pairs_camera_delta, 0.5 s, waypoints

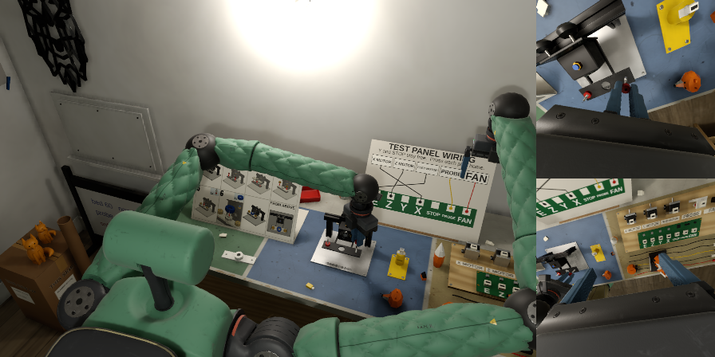R 609 -3 1154, 5 80 59, 92 20 -34, 110. L 285 197 1321, 5 81 59, 49 50 -72, 14. Base. Camera 1078, -5 -80 -60

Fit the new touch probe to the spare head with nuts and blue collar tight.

R: position x=+0 y=+0 z=-1 rotation rx=+0.0 ry=+0.0 rz=+0.0 | L: position x=+0 y=+2 z=+1 rotation rx=+0.1 ry=+0.1 rz=-0.1 grip=-5 | base forward=+0 left=+0 turn_left=+0.0
